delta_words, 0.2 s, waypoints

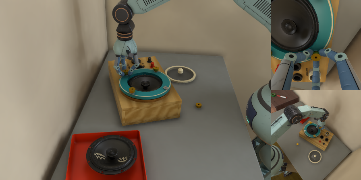R -38 554 923, 0 100 0, -96 0 27, 19, tips 0 -17 147, 15 9 146, -15 10 147. Base. Camera 688, 0 58 82, 100 -1 0

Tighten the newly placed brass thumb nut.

R right 0 cw 29 close 15t500509496i490495495m511492494 B500500500
